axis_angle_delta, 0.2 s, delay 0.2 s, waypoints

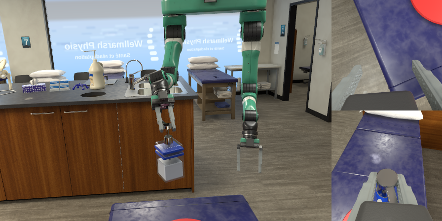R 658 -89 495, 76 33 -56, 39 -92 0, 30. L 330 200 199, 48 0 -88, 0 -100 0, 80. Base. Camera 1495 127 793, -93 -25 -27, -25 97 -4

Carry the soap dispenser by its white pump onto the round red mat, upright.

right position: -0.1 -0.1 0.1; rotation: -0.35 -0.93 -0.14 0.2; gripper: 0.0
left position: -0.1 -0.1 0.0; rotation: 0.86 0.30 0.42 0.1
base: 1.9 1.0 2.4
